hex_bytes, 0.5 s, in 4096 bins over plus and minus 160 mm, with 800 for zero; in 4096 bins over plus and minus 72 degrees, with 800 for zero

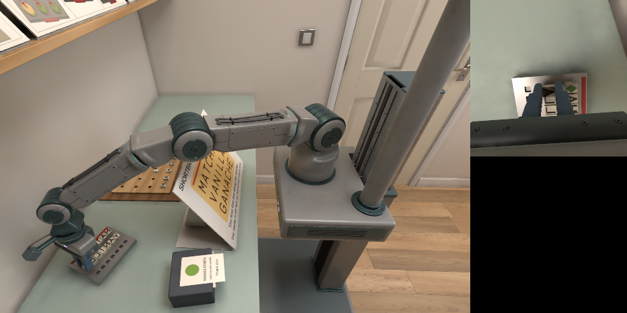R -446 666 339, -7 99 -14, -91 -1 41, 19. Base. Camera 710, -2 64 77, 100 3 0

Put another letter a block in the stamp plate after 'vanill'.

7E3801884800800800EB3800800800
